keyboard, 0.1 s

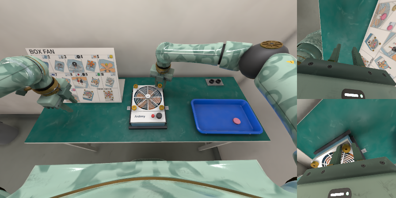R 67 474 388, -1 100 0, 95 1 -31, 32. L -348 423 229, 0 100 0, 4 0 100, 36. Base. Camera 564, 0 85 53, 100 0 0

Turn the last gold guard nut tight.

R> r1 q13
